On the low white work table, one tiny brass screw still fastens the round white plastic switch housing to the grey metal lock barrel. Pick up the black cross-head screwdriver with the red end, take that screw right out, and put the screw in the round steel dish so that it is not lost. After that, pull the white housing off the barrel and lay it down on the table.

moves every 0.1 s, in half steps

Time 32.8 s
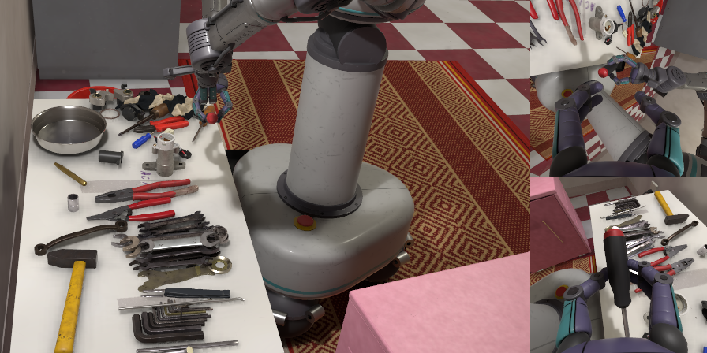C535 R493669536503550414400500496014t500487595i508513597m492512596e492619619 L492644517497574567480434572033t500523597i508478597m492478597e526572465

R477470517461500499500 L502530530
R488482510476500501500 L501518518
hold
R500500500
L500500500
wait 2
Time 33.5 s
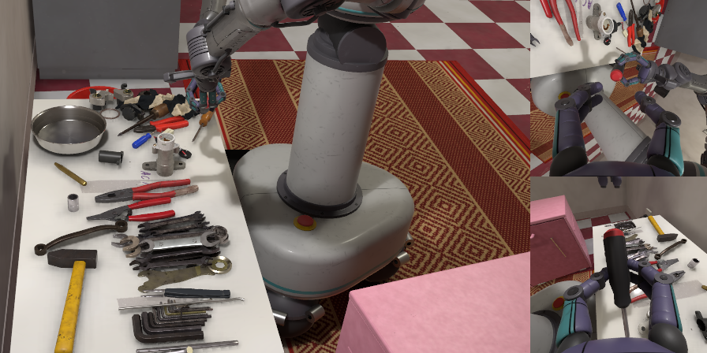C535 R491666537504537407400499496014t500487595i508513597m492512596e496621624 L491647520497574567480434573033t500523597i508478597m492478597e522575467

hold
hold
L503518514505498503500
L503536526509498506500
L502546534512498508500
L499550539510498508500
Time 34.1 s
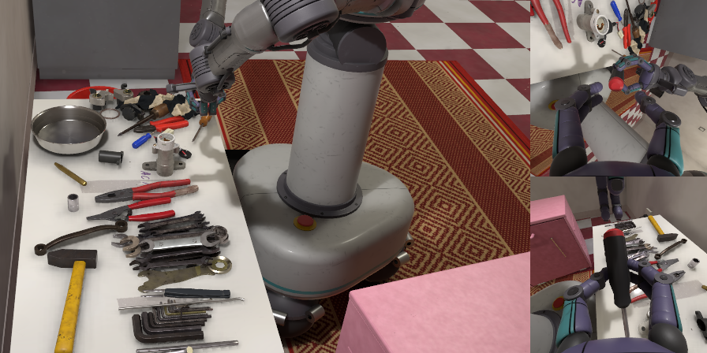C535 R491666537504537407400499496014t500487595i508513597m492512596e496621624 L491655526493569572482428568033t500523597i508478597m492478597e521583467

L498548543505498505500
L497546547
L497544547
L496540544
L497532535
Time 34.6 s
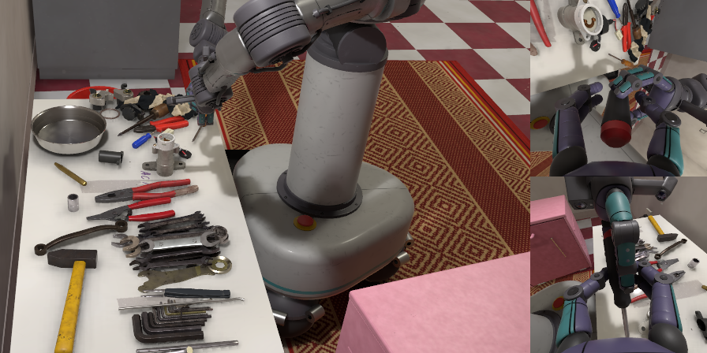C535 R491666537504537407400499496014t500487595i508513597m492512596e496621624 L490667538492568573483427566033t500523597i508478597m492478597e514596474

L499524525
L499512515
hold
Rt500516493i500484493m500488495
Rt500518491i500482492m500486494 L502502500t500498499i500502500m500502500
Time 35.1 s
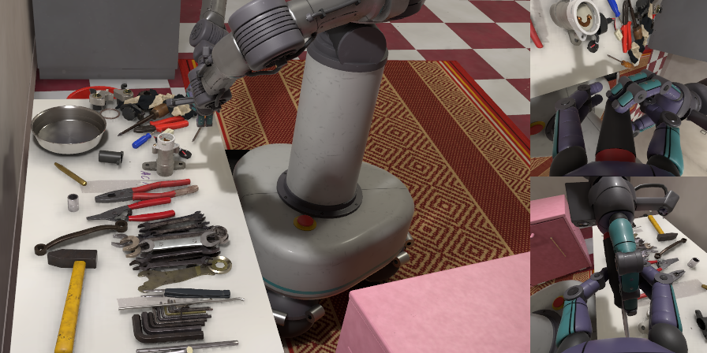C535 R491666538503538407400500496014t500487595i508513596m492512596e496621624 L490669540492568573483427566033t500523596i508478597m492478597e512599476

Rt500520490i500480491m500484493 Lt500494499i500505500m500505500
Lt500491500i500508500m500508500
Rt500521489 Lt500489500i500511500m500511500
Lt500497499i500503499m500503499
Lt500486494i500511496m500511496
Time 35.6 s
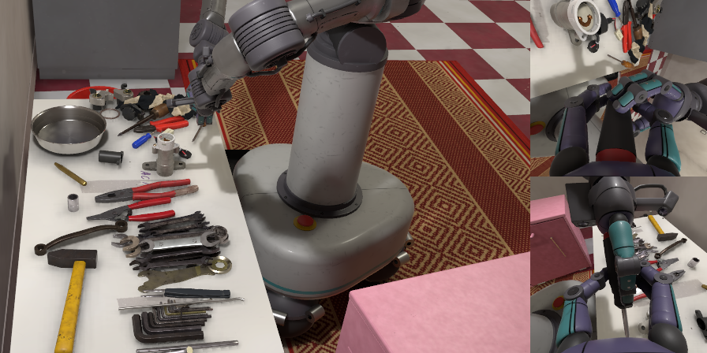C535 R491666538503538407400500496013t500488595i508513596m492511596e496621624 L490669540492568573483427566016t500514596i508487596m492487596e513599476

Lt500477487i500518492m500518492
Lt500472481i500522489m500523488
Lt500475482i500516492m500523488
Lt500474482m500525487
R500498500500500500500
hold
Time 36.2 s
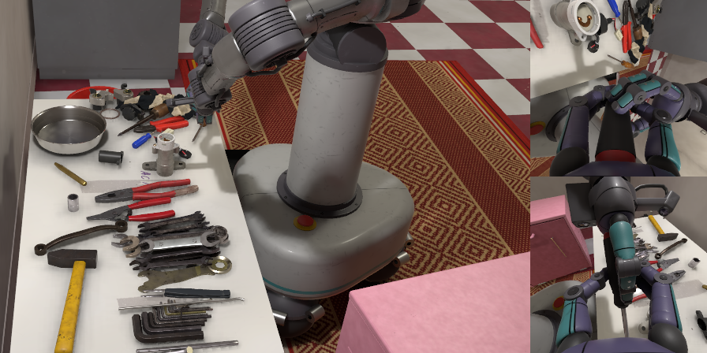C535 R491666537504537407400500496013t500488595i508513596m492512596e496621624 L490669540492568573483427566007t500510595i508495594m492488596e512599476

hold
Rt500511496i500489496m500491497
Rt500499500i500499500m500499500
Ri500501500m500501500
hold
Rt500500499i500501500m500501500
Ri500502500 Lt500480488i500509496m500520490
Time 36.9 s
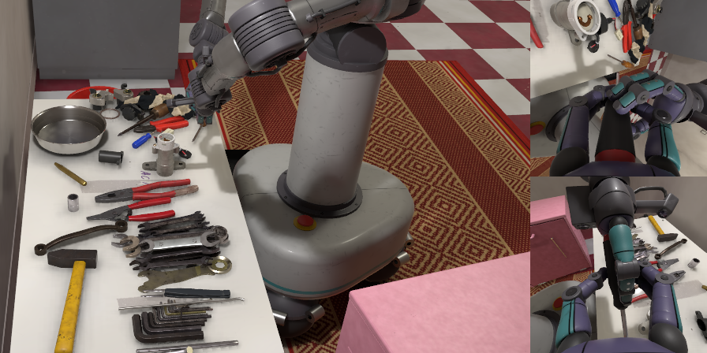C535 R491666537504537407400500496018t500485596i508514597m492514596e496621624 L490669540492568573483427566007t500510595i508494594m492488596e512599476

Rt500496500i500505500m500505500 Lt500482490i500507497m500518491
Rt500491500i500509500m500510500
Rt500488500i500510500m500511500
Rt500492500
hold
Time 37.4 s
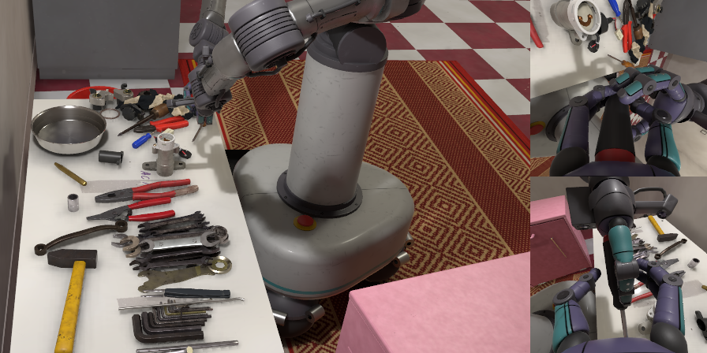C535 R491666537504537407400500496038t500474595i508523597m492523597e496621624 L490669540492568573483427566008t500510595i508494594m492488596e512599476

Rt500500501 Lt500483491m500518492
R500494512t500498500i500503500m500503500
R500482533t500494500i500507500m500507500
R500472551t500491500i500510500m500510500 L494492503491494498500
R498466564500500498500t500489500i500511500m500511500 L481478506474482493500
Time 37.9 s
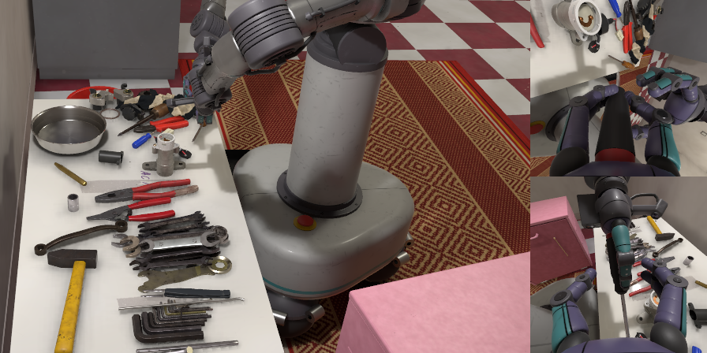C535 R491662544504538407400500496050t500469596i508530597m492530597e496617630 L489669541491570571481429568008t500511595i508494594m492488596e511597478

R489484557502504489500t500488500i500512500m500512500 L471468506459474489500
R472518536506512478500t500488500i500512500m500512500 L466464502451470489500
R462546513510518469500t500490500i500511500m500511500 L461470499448468485500
R459560500512520465500t500493500 L453480497450466483500
R462562493510520468500 L447488500456468482500t500481489i500509496m500520490e510470649
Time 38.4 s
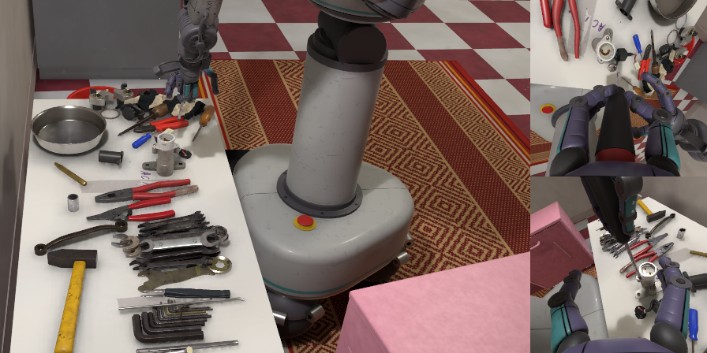C535 R484667552502542409402518506081t500454596i508546597m492546597e494613631 L480662540487593535455463582008t500511595i508494594m492488596e503571511

R466556490509518472500 L448498504464474480500t500482490i500507497m500518491e509510600
R469552490509516474500 L451504501466478482500t500483491e494542544
R474556481508512478500 L461516497471480487500e490550512
R480562469507510482500 L471528497480484492500e488560500
R489562461504506489500 L485530499491492496500
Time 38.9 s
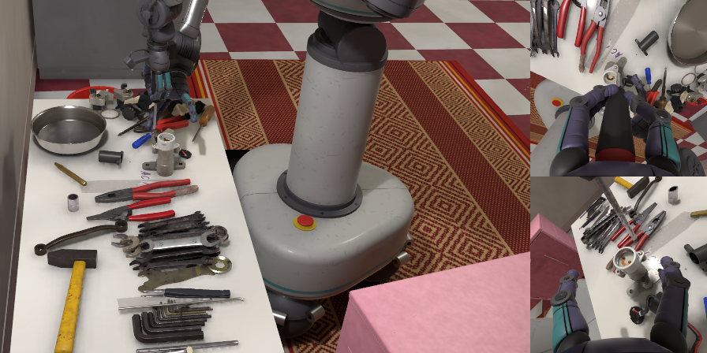C535 R475685547500549413412542523083t500451596i508548597m492548597e491620615 L467664540498600501434498575008t500511595i508494595m492488596e502580524

R496558458 L498526498t500480489i500510496m500520490
R501548461 L502516500t500478486i500511494m500522488
R502540467 L502506502500500500500t500477485i500512493m500523487
R500524480 Lt500478486i500511494
Lm500522488
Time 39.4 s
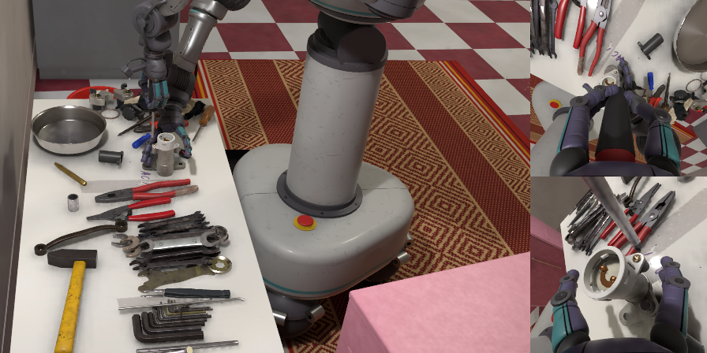C535 R474696538501550413413544524083t500451596i508548597m492548597e497630598 L466668539499600499433500574007t500510595i508495594m492488596e502585525

hold
hold
L506500499500546500500
L510500498500592500500e495498474
L508500500500606500500e493504465
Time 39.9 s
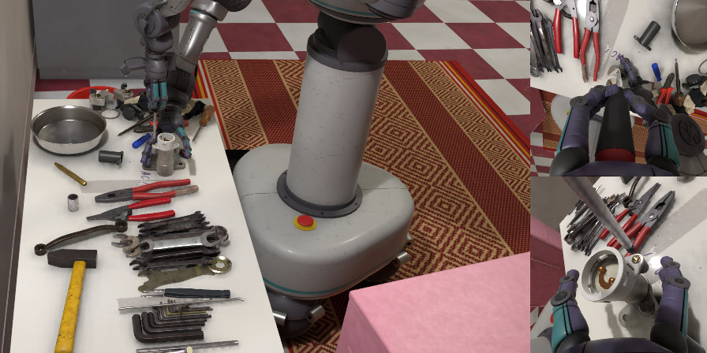C535 R474697538501550413413543524083t500451596i508548597m492548597e497630598 L467668539499600500462500592007t500510595i508495594m492488596e501584522

L504500501500608500500e493512463
L502500502500608502500
L502500502500608502500
L502500502500608500500
L502500502500608500500e498516478
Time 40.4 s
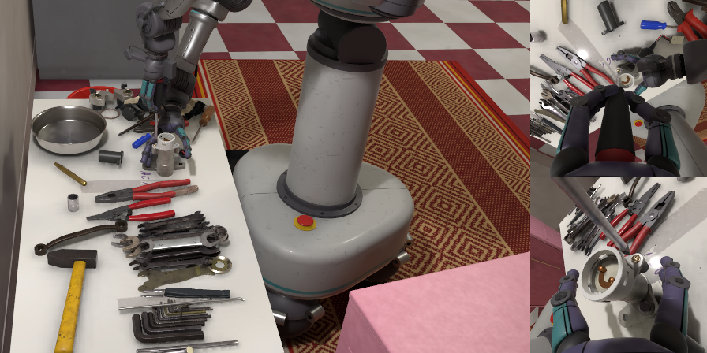C535 R474697538501550413413543524083t500451596i508548597m492548597e497630598 L468668540499600501560500580007t500510595i508495594m492488596e500587515

L502502500500608500500
L502500500500608500500
L504500499500608500500
L504500499500608500500t500479487i500510495
L502500500500608500500
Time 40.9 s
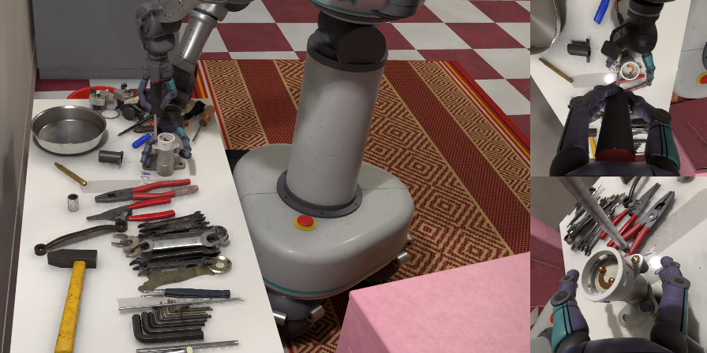C535 R474697538501550413413543524083t500451596i508548597m492548597e497630598 L468669540501600501599500490007t500510595i508495594m492488596e500590511

L502500500500610500500
L504502499500610500500
L504502497500604500500
L502500500500580500500
L500500500500554500500
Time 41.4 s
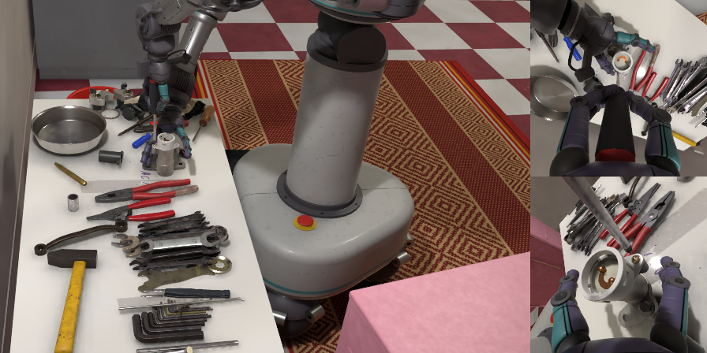C535 R474697538501550413413543524083t500451596i508548597m492548597e497630598 L469669539502600500555500416007t500510595i508495594m492488596e500592509

L502500500500532500500
L502500500500518500500
hold
hold
hold
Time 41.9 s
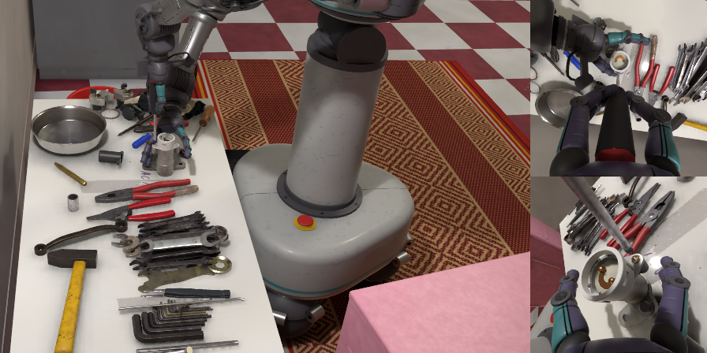C535 R474697538501550413413543524083t500451596i508548597m492548597e497630598 L469669539502600500535499406007t500510595i508495594m492488596e500592509

L500502502
L500506502
hold
L500502500500498500500
L500502500500486500500e503506493
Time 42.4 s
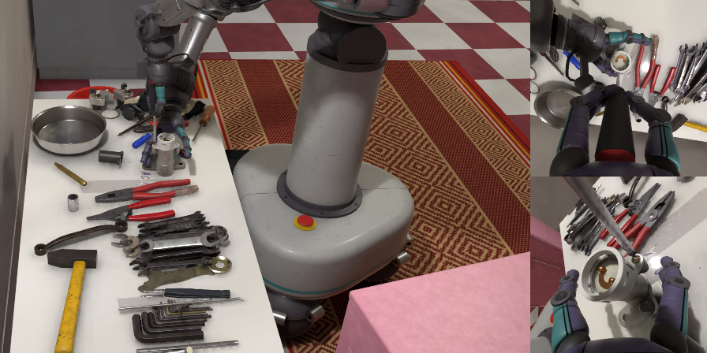C535 R474696538500550413413543524083t500451596i508548597m492548597e497630598 L469670540502600500537499407007t500510595i508495594m492488596e500593509

L502502500500476500500
L504502499500494500500
L502502502500522502500
L502502502500534502500
L502502500500532500500
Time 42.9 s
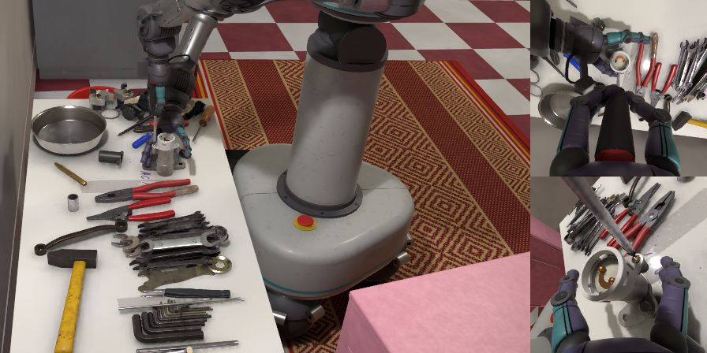C535 R474697538501550413413543524083t500451596i508548597m492548597e497630598 L469670540501600500528500404007t500510595i508495594m492488596e501593509

L500502500500506500500
L500502502500480500500
L500502502502466500500
L500502500502468500500
L502504500500494500500
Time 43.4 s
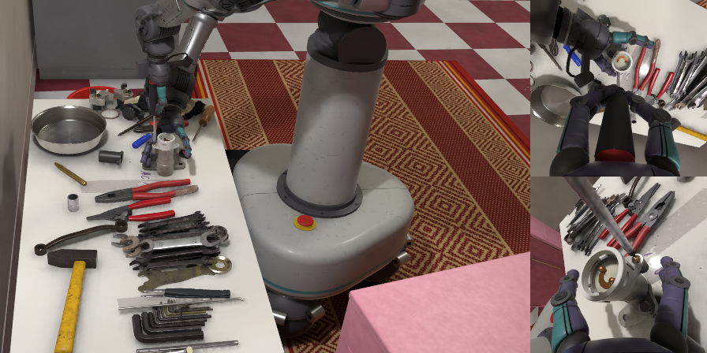C535 R474697538501550413413543524083t500451596i508548597m492548597e497630598 L469670540501600501544500410007t500510595i508495594m492488596e500593509

L502504500500522500500
L502502500500534500500
L502504502500532500500
L502504502500506500500
L500504502500480500500
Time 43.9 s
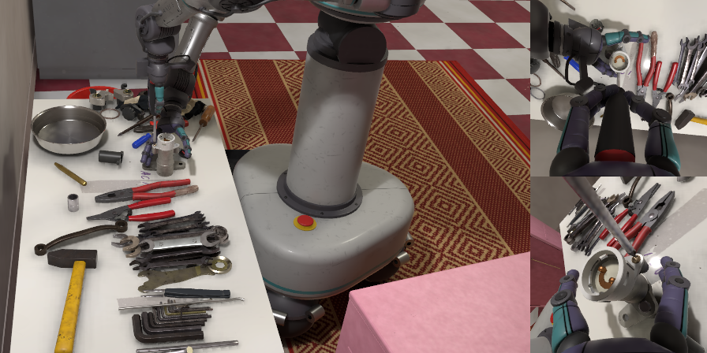C535 R474696538500550413413543524083t500451596i508548597m492548597e497630598 L469670540502600500527500404007t500510595i508495594m492488596e500593509

L500504502500466500500e502506498
L502504500500468500500
L504504499502494500500
L502504500502522500500m500523487
L502504500500534500500
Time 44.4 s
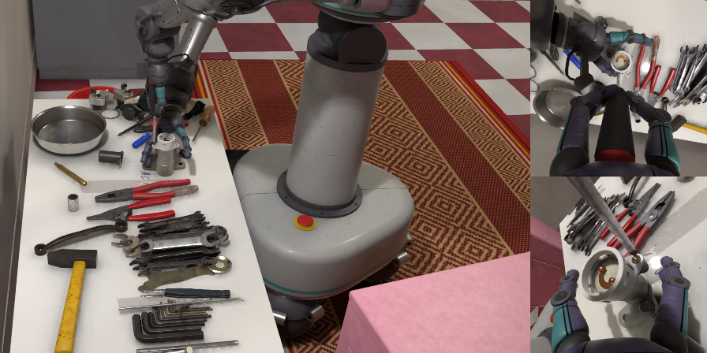C535 R474696538501550413413543524083t500451596i508548597m492548597e497630598 L469670539501600501534500406007t500510595i508495594m492489596e501594508

L502504502500532500500
L502504502500506500500
L502504502500482500500
L502504502500482500500
hold
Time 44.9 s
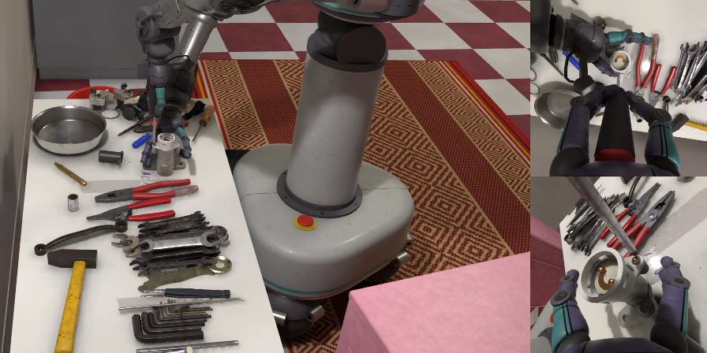C535 R474697538501550413413543524083t500451596i508548597m492548597e497630598 L469670540501600500535500406007t500510595i508495594m492489596e500594509

hold
L502496500
L502492502
hold
hold
L500498502
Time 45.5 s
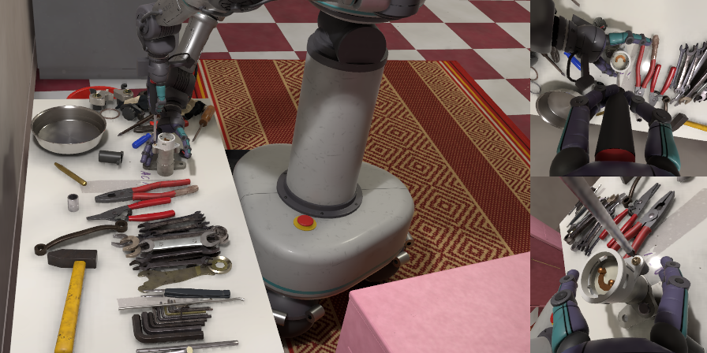C535 R474697538501550413413543524083t500451596i508548597m492548597e497630598 L469669540501600500535500406007t500510595i508495594m492489596e500593509

hold
hold
L502500500
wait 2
L502502502
hold
L500502502i500509496
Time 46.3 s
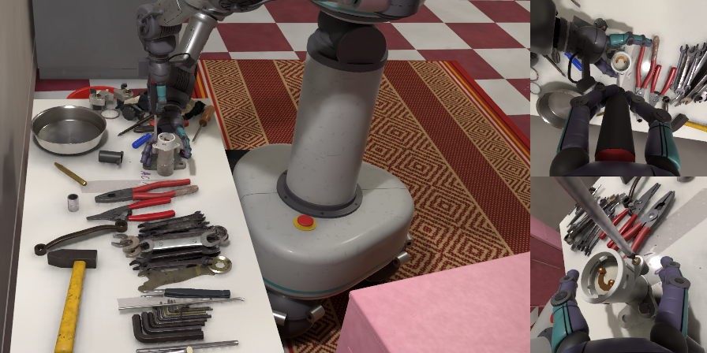C535 R474697538501550413413543524083t500451596i508548597m492548597e497630598 L469670540501600500535500406007t500510595i508495594m492489596e500593509

L500502500500498500500
L502502500502484500500
L502502500500476500500
L502502500500496500500
L502502500500522500500
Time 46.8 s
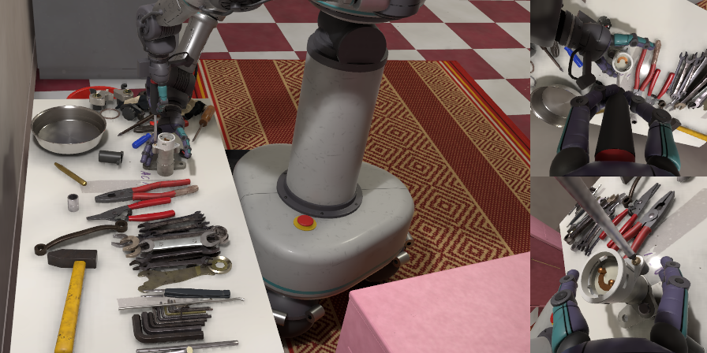C535 R474697538501550413413543524083t500451596i508548597m492548597e497630598 L469670540501600501542500409007t500510595i508495595m492489596e500593509

L502502500500534498500
L502502500500532498500
L502502500500506500500
L500502500500478500500
L500502502500466500500e502504498
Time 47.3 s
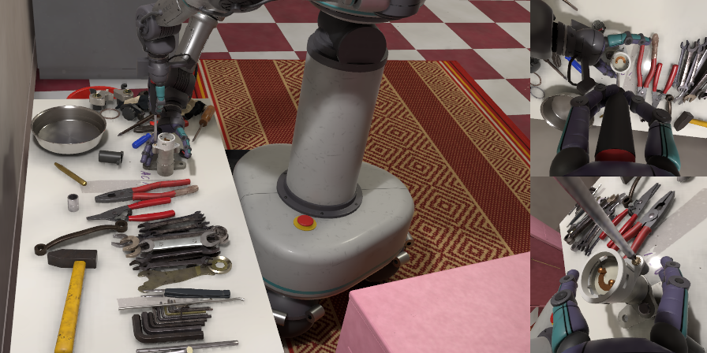C535 R474697538501550413413543524083t500451596i508548597m492548597e497630598 L469670540502600501533500405007t500510595i508495595m492489596e500593509

L502502500500468500500
L502502500500494500500
L502502500500522500500
L502502500500534500500
L502502500500532500500
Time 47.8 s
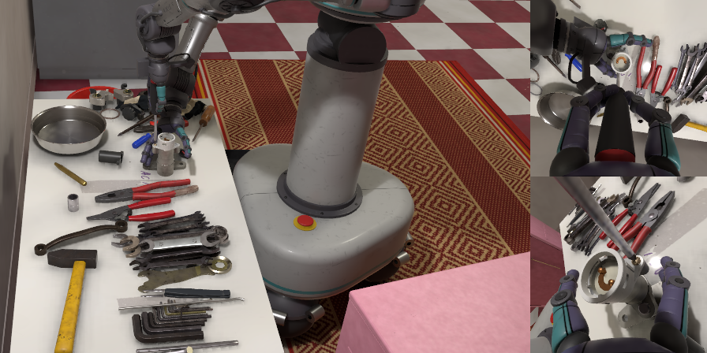C535 R474697538501550413413543524083t500451596i508548597m492548597e497630598 L469670540502600501534500406007t500510595i508495595m492489596e501594509

L502502500500506500500
L502502500500478500500
L500502500500466500500
L500504502500470500500
L502504500500494500500
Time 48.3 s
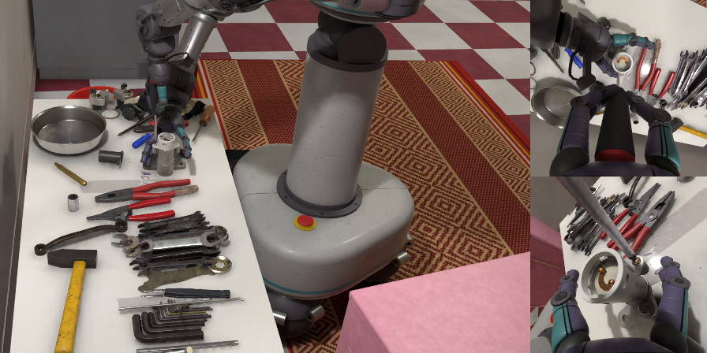C535 R474697538501550413413543524083t500451596i508548597m492548597e497630598 L469670540502600501542500409007t500510595i508495595m492489596e500593509

L502504500500522500500
L502504500500534500500
L502504500500532500500
L502504500500506500500
L502504500500482500500t500480488m500522487e501506496
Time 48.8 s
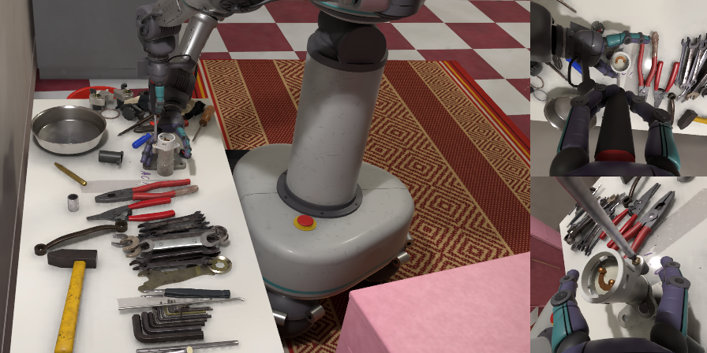C535 R474697538501550413413543524083t500451596i508548597m492548597e497630598 L469670540502600501527500404007t500510595i508495595m492489596e500593509

L502504500500482500500
hold
hold
L500504500500484500500
L500504502500466500500
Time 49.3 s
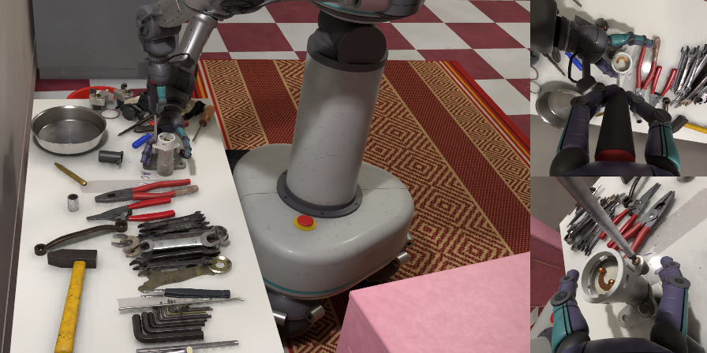C535 R474697538501550413413543524083t500451596i508548597m492548597e497630598 L469670540502600501536500407007t500510595i508495595m492489596e501594509

L500504502500452500500
L500504502500438500500
L500504502500416498500
L500504502500396500500
L498504500500388500500e500496508
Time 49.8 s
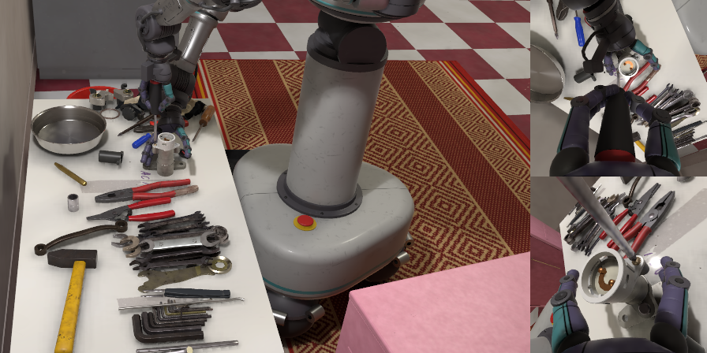C535 R474696538501550413413543524083t500451596i508548597m492548597e497630598 L469670541501600502589500454007t500510595i508495595m492489596e500592511

L498504500500386500500
L500504500500384500500
L500504500500384500500
L498504500500386500500e501496514
L498504498500386500500
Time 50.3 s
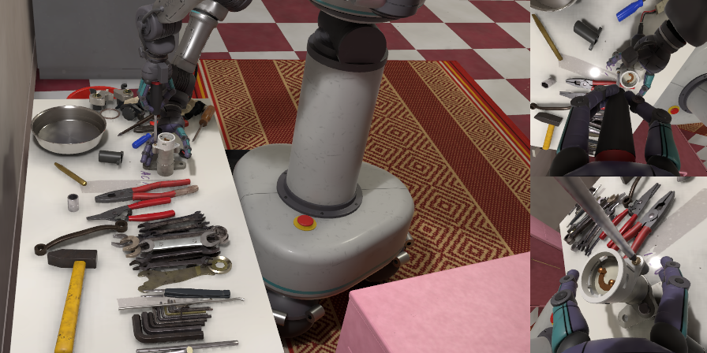C535 R474696538501550413413543524083t500451596i508548597m492548597e497630598 L468670541499600501583500556007t500510595i508495595m492489596e500589515

L500504498500386500500
L500504498500386500500
L500504498500384500500
L502504498500392500500e503496516
L502504500500428502500
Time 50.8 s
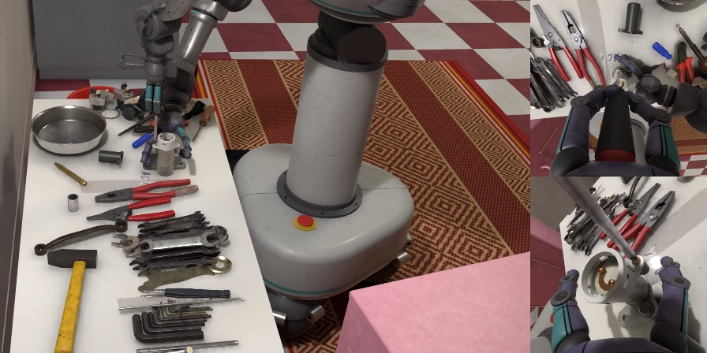C535 R474697538501550413413543524083t500451596i508548597m492548597e497630598 L467670540499600500492500600007t500510595i508495595m492488596e501587520

L502504500500466502500
L500504500500488500500
L500504500500496500500
hold
hold
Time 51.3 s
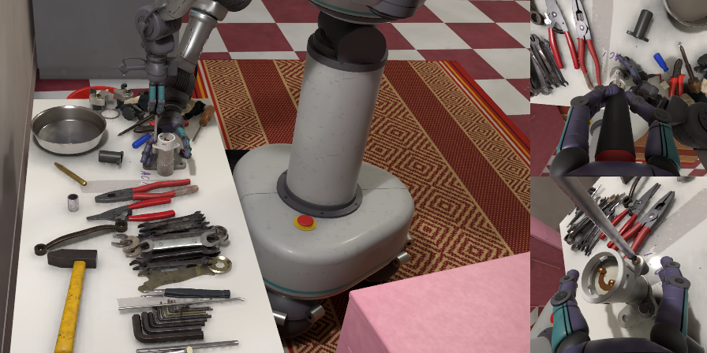C535 R474696538500550413413543524083t500451596i508548597m492548597e497630598 L467670540498600499476500597007t500510595i508495595m492488596e501587521

L502498500
L500494500500508500500
L500494500500548500500
L502496502500590502500
L503500504500608502500
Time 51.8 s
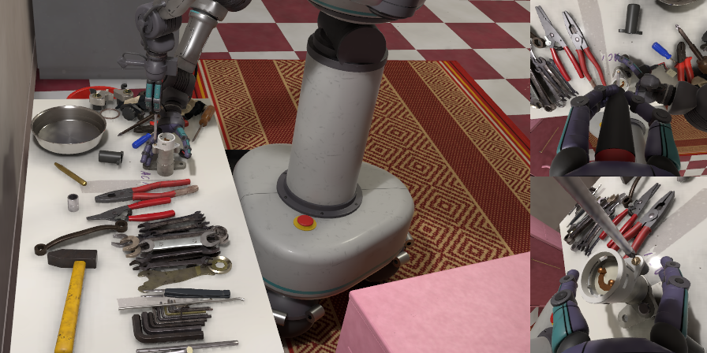C535 R474697538501550413413543524083t500451596i508548597m492548597e497630598 L467669540498600500512500599007t500510595i508495595m492488596e501586519

L503500504500610500500e497512474
L502498502500612500500
L502500500500612500500
L502500502500612500500
L504500501500612500500
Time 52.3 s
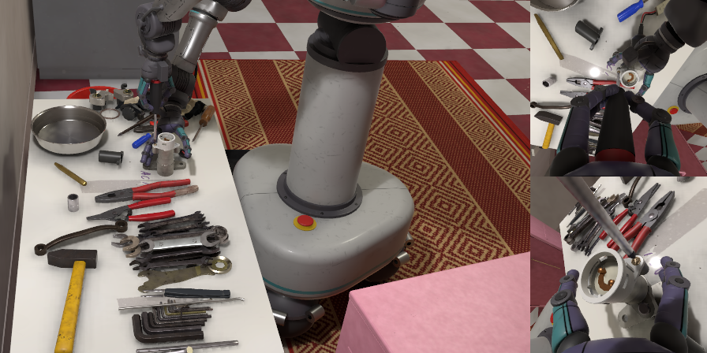C535 R474697538501550413413543524083t500451596i508548597m492548597e497630598 L468669541499600502592500538007t500510595i508495595m492488596e500589513

L504500501500612500500
L504500499500612500500e501516482
L504500499500612500500
L504498499500612500500
L504498499500612500500
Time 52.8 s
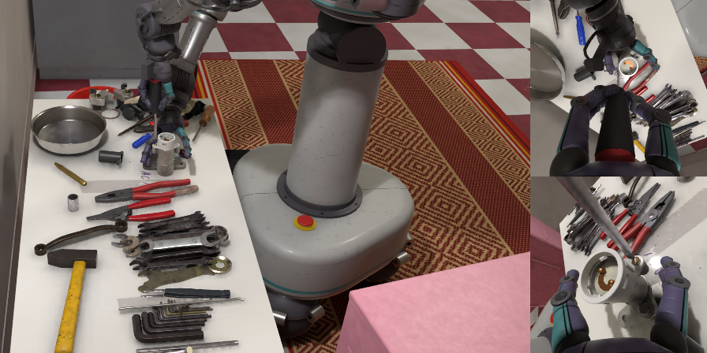C535 R474697538501550413413543524083t500451596i508548597m492548597e497630598 L469669541501600501578500438007t500510595i508495595m492488596e500592510

L502500498500612500500
L501500496500612500500e500516490
L502500498500612500500
L502500498500612500500
L501500496500612500500
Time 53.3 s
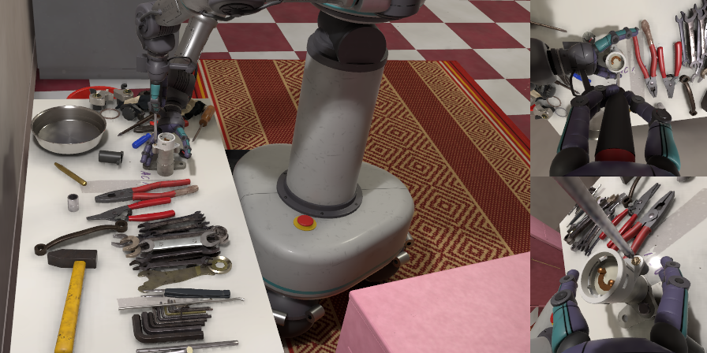C535 R474697538501550413413543524083t500451596i508548597m492548597e497630598 L469669540502600499483500401007t500510595i508495595m492488596e501594508

L500500498500612500500
L500500498500612500500e501512494
L500500498500614500500
L498498498500614500500
L498498500500612500500
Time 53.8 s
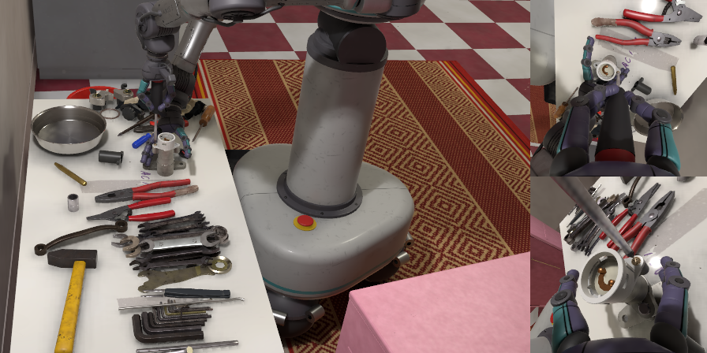C535 R474697538501550413413543524083t500451596i508548597m492548597e497630598 L468669539501600498405500468007t500510595i508495595m492488596e501596507

L498500500500606500500
L500500500500572500500
L500500502500536500500
hold
hold
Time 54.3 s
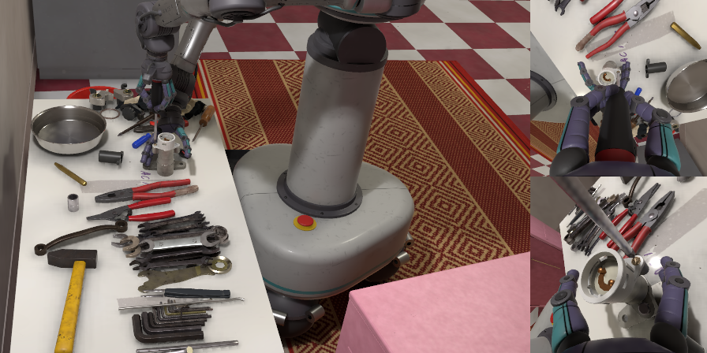C535 R474697538501550413413543524083t500451596i508548597m492548597e497630598 L468669539500600497403501523007t500510595i508495595m492488596e501596507

L502500500500500502500
hold
hold
L500502500t500480489i500510495
L500504500
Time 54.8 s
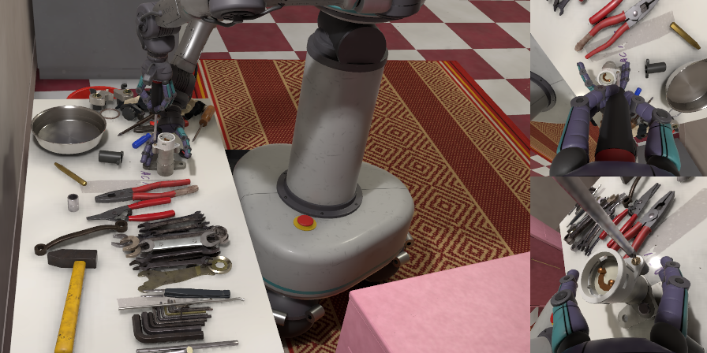C535 R474697538501550413413543524083t500451596i508548597m492548597e497630598 L468669539499600498403500524007t500510595i508495595m492489596e501596507

L500504500502492500500e500514498
L502504500500482500500
L502504500500468500500
L502504500500450500500i500509495
L504504499500422500500m500522488
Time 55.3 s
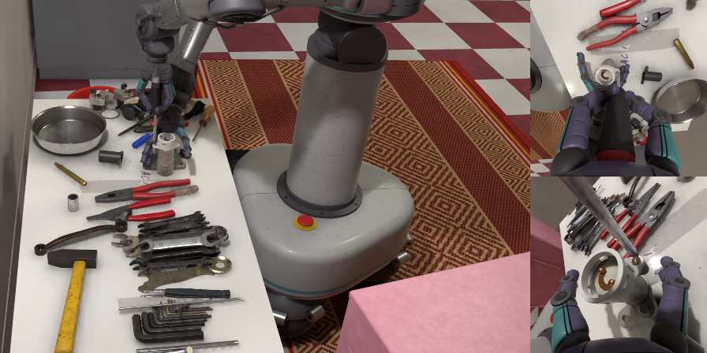C535 R474696538500550413413543524083t500451596i508548597m492548597e497630598 L468670539500600498400500499007t500510595i508495595m492489596e501597506

L504504501500398500500
L504504501500390500500e500502502
L504504501500388498500
L505504503502386498500
L505502503500386500500
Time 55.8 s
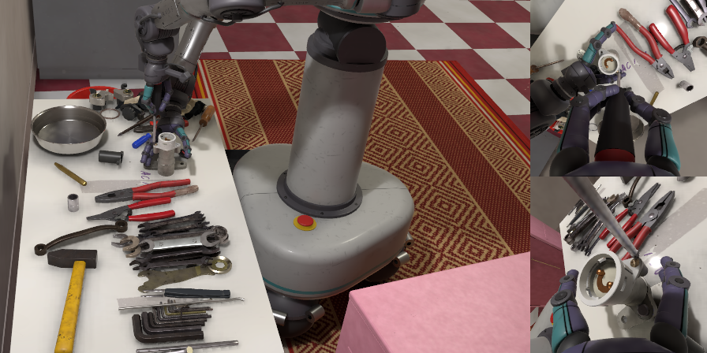C535 R474697538501550413413543524083t500451596i508548597m492548597e497630598 L469670540502600499458500409007t500511595i508495594m492489596e501596508

L505500503500388500500e498498502
L503500504500388500500
L500500502500388500500
L500500502500390500500
L501500504502390500500
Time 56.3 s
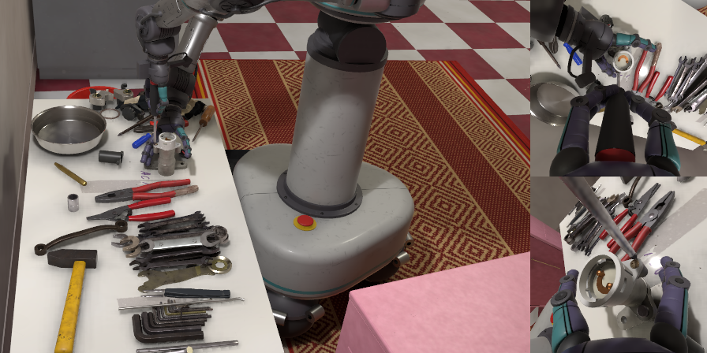C535 R474697538501550413413543524083t500451596i508548597m492548597e497630598 L469670540502600501558500418007t500511595i508495594m492489596e500594509

L498500502502388500500e499494506
L498500502500388500500
L498500502500388500500e500494508
L498500502500388500500
L498500500500388500500
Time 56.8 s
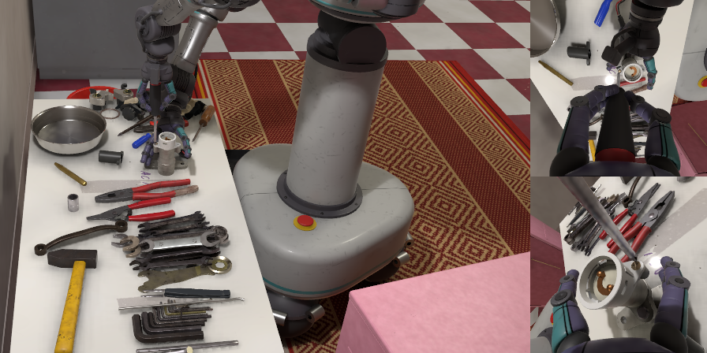C535 R474697538501550413413543524083t500451596i508548597m492548597e497630598 L468670541500600502599500511007t500511595i508495594m492489596e500592512

L500500500500388500500
L500500498500388500500e500492510
L498500498500388500500
L498500498500388500500
L500500498500390502500
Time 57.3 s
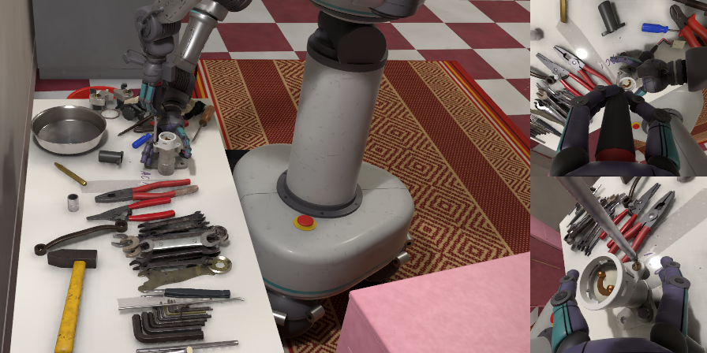C535 R474697538501550413413543524083t500451596i508548597m492548597e497630598 L467670540499600501538500592007t500510595i508495594m492489596e500589516

L502500498500390502500
L502500498500388500500e502494512
L500498498500396500500
L500494498500436500500
L502492500500486500500t500481489i500508496m500521488
